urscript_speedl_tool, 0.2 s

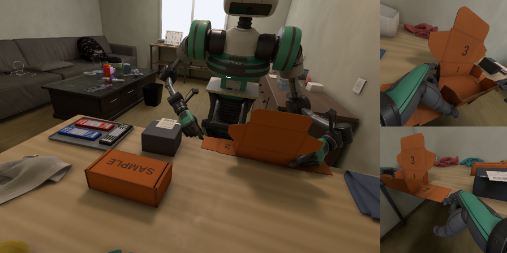R 86 425 730, 66 71 -22, -10 -20 -97, 42, tips 15 7 124, 15 86 126, 6 43 74, -10 40 66, -21 39 60. L 393 390 576, -81 51 28, 35 4 94, 82, tips 19 14 122, 16 -122 115, 6 -44 74, -9 -40 66, -20 -38 58. Base. Camera 412, 4 46 88, 100 -8 0

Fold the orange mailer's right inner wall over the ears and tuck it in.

speedl(in_tool([0.063, 0.014, 0.039, 0.00, -0.02, -0.20]), a=5) # right
rq_move(142) # right
set_thumb([0.000, 0.000, 0.000]) # right
set_index([0.000, 0.000, 0.000]) # right
set_middle([0.000, 0.000, 0.000]) # right
set_ring([0.000, 0.000, 0.000]) # right
set_little([0.000, 0.000, 0.000]) # right
speedl(in_tool([0.000, 0.000, 0.000, 0.00, 0.00, 0.00]), a=5) # left
rq_move(76) # left
set_thumb([0.000, 0.000, 0.000]) # left
set_index([0.000, 0.000, 0.000]) # left
set_middle([0.000, 0.000, 0.000]) # left
set_ring([0.000, 0.000, 0.000]) # left
set_little([0.000, 0.000, 0.000]) # left
set_base([0.000, 0.000, 0.00])
